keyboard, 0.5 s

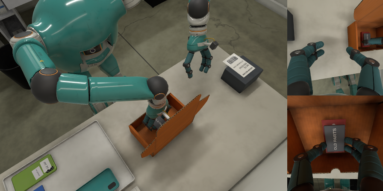R 20 761 332, 3 100 -3, -76 0 -65, 43, tips 0 -30 145, 12 30 146, -12 30 146. L 178 657 493, 7 87 -49, -81 -24 -53, 56, tips 0 37 145, 12 -36 147, -12 -36 147. Base. Camera 794, -4 86 51, 100 5 0

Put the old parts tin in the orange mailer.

R> z12 thumb 0 -19 3 index 0 15 2 middle 0 14 2
